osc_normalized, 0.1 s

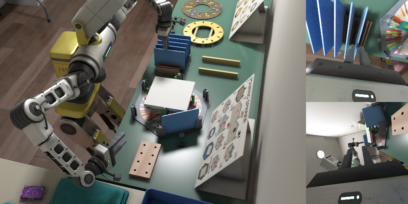R 267 -372 191, 39 92 0, 0 0 -100, 30. L 309 286 150, 1 0 -100, -7 -100 0, 16. Base. Camera 611 -1177 1227, -18 69 -70, 98 21 -5

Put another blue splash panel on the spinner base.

[0.000, 0.000, 0.000, 0.000, 0.000, 0.000, 0.45, 0.000, -0.006, -0.051, 0.010, 0.010, 0.001, 0.71, 0.000, 0.000, 0.000]
